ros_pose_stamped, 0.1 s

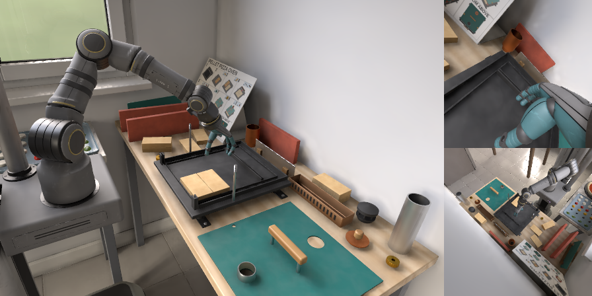R 520 -13 94, -17 0 -98, 98 -6 -17, 70, tips 13 -2 105, 18 81 105, 4 80 105. Base. Camera 70 -790 601, 45 75 -48, 87 -50 4
pose: {position: {x: 0.5203, y: -0.0133, z: 0.0939}, orientation: {x: -0.724, y: -0.684, z: 0.063, w: 0.060}}
gripper: {position: 0.0703}
thumb: {thumb_x: 0.0129, thumb_y: -0.0024, thumb_z: 0.1045}
index: {index_x: 0.0181, index_y: 0.0807, index_z: 0.1053}
middle: {middle_x: 0.0035, middle_y: 0.0803, middle_z: 0.1054}
base: {forward: 0.0000, left: 0.0000, turn_left: 0.000}

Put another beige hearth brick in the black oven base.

pose: {position: {x: 0.5579, y: 0.0515, z: 0.0934}, orientation: {x: -0.739, y: -0.671, z: 0.045, w: 0.048}}
gripper: {position: 0.0701}
thumb: {thumb_x: 0.0130, thumb_y: -0.0024, thumb_z: 0.1046}
index: {index_x: 0.0181, index_y: 0.0809, index_z: 0.1053}
middle: {middle_x: 0.0036, middle_y: 0.0805, middle_z: 0.1054}
base: {forward: -0.0001, left: -0.0001, turn_left: 0.000}
